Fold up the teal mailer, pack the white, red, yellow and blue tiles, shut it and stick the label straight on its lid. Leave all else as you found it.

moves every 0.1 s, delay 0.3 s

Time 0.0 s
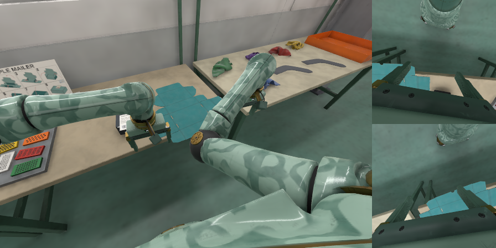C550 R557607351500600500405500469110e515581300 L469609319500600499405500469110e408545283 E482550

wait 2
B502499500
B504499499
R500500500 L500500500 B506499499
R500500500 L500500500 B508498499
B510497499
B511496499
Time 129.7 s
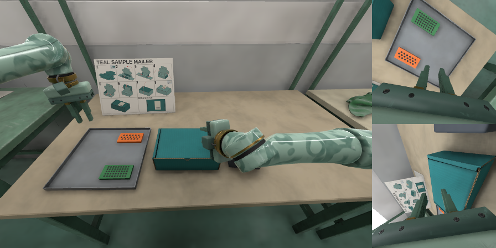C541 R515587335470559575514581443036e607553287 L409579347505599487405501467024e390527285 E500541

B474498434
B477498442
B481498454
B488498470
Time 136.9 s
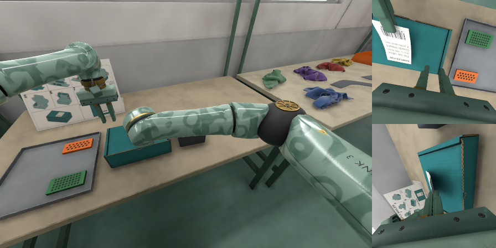C541 R458591344464561570521579442000e550548304 L430587355505599487405500468024e403530295 E500541

R501508497508500502500 L535522511
L529524508
L517520504
R500500499500500500510 L506514501
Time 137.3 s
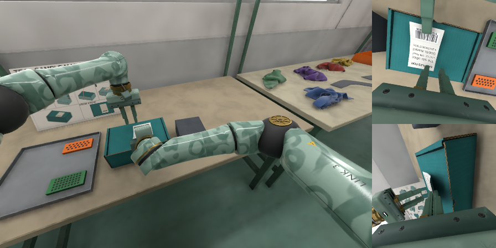C541 R458596343461547579516588455000e551556303 L447595361505599486405500467024e418536302 E500541

hold
L499504499
hold
L499504499500500500500
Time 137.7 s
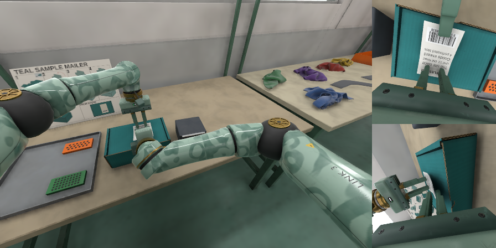C541 R458597343461547579516588456010e551556303 L451600363505599487405500467024e422539304 E500541

hold
hold
R503498492 L499503499
R507496486499499500500 L499502499
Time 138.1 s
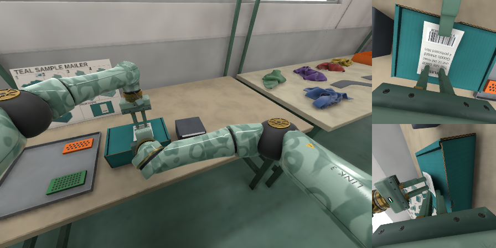C541 R458597343461547579516588456010e551556303 L451600363505599488405501467024e421539303 E500541

R514493491493495501500
R519491501486490502500e538476506
R520492514480486505500e544469504
R518495523476483506500e540470501
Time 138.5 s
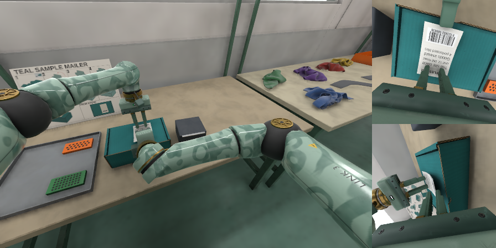C541 R461595339458550576517586453010e556555303 L452600362505599488405501467024e421539303 E500541

R514496526477484507500e528473499
R512495526480486508500e516483499
R510496525483489508500e508502499
R508504522487492506500
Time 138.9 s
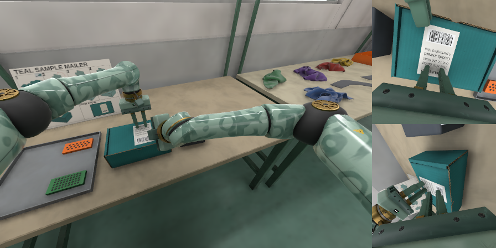C541 R469594346441566547524570433010e571543304 L451600362505599488405501467024e421539303 E500541

R506512517492494504500 L499502500501500501500
R503513509496497502500 L499503500506500503500
R501511503 L498503500511499504500
R499509500 L498503500514499505500
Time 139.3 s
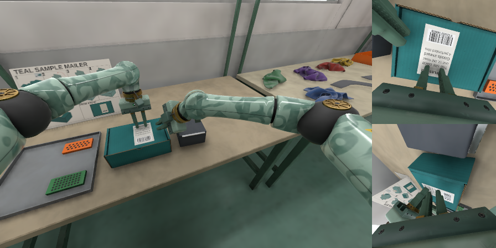C541 R472595355431567526527558423010e572548304 L451600362505599488405501467024e421539303 E500541

R500508500 L499502499513500505500e482491493
R500505500 L500502495507500503500
L502502490
R500504500 L504503485
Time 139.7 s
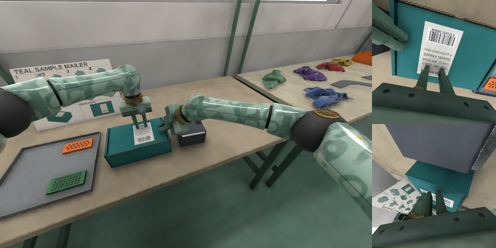C541 R472599356430567525527558423010e571551304 L451600363498600507406500467024e413536301 E500541

L506503481
L508503477
L508504475
L508504473
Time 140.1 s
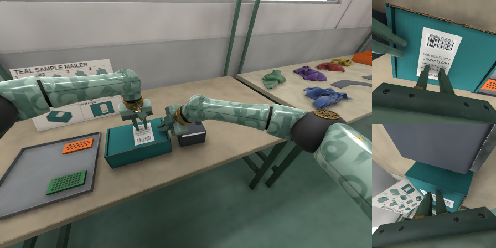C541 R473599356430567525527557423010e572551304 L453601358497600509406500466024e409534299 E500541

L508504474
L509504473
L508504475
L505504484
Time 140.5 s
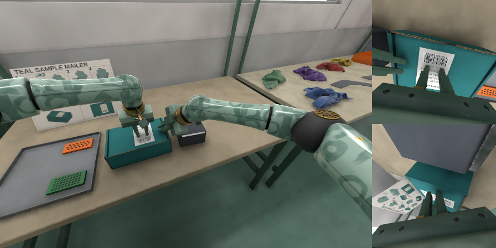C541 R472599356430567525527557423010e572551304 L456601348497599510406500466024e405532297 E500541

hold
hold
R501502502 L499501499
R501490502 L498490499
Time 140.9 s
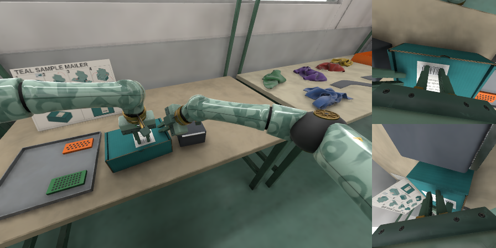C541 R472599356430567525527557423010e572551304 L459601342497600509406500466024e404531296 E500541

R503477502500501498516 L494478498500500500509
R513468499497502492500 L479471493
R526467496493504484524 L463473487500500500516
R536468496489507478500e498448498 L453477485
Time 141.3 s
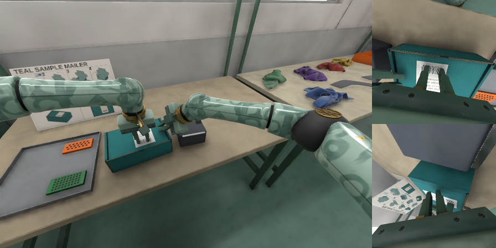C541 R473595356430567525527557422024e572548303 L458597341497600508406500466026e402528294 E500541

R543469496487508475522 L450479485499500500510
R547468496486508473500 L449480484
R544470495487508474500 L449480484500500501509
R528480496492505483500 L449480484
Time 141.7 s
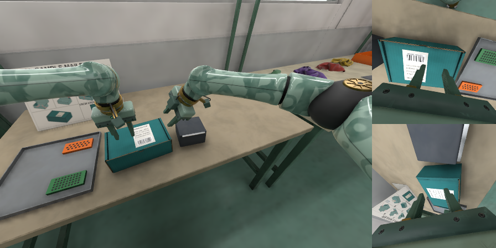C541 R487582355454587519533537413070e572529303 L440587335498600509406501467052e388525283 E500541

R511492498496502493500 L449479484499499501509
L449479485
L453481486
L470488490
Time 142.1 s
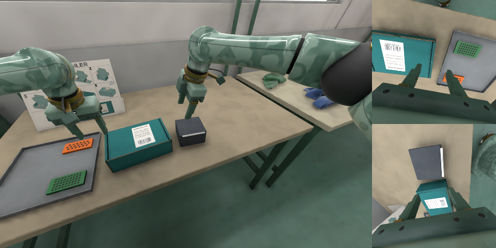C541 R499573354477597511533518407070e568519302 L419578329497600509406500466070e375525268 E500541

L488495496
hold
hold
L500500499500500500500
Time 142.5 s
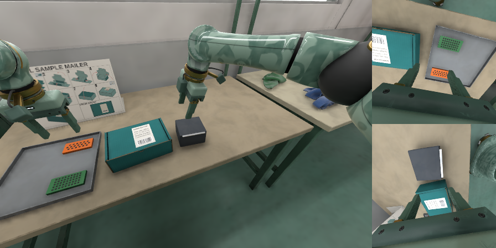C541 R499573354478597510533517407070e567520302 L406573325497600509406500466070e370527260 E500541

hold
hold
hold
hold
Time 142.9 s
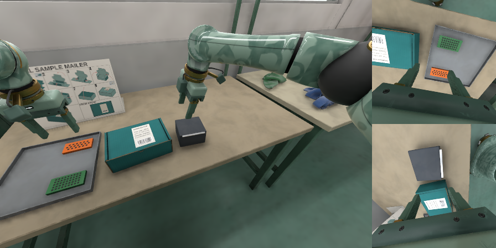C541 R499573354478597510533517407070e567520302 L406573325497600508406500466070e370527259 E500541

hold
hold
hold
hold
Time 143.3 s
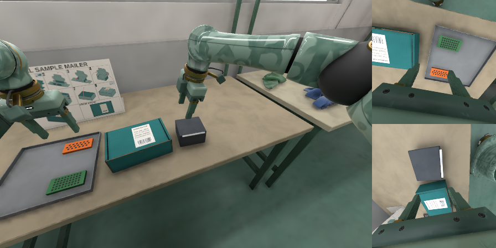C541 R499573354478597510533517407070e567519302 L406573325497600508406500466070e370527259 E500541

hold
hold
hold
hold
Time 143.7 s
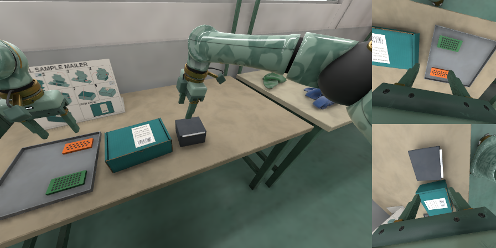C541 R499573354478597510533517407070e567519302 L406573325497600508406500466070e370527259 E500541

done
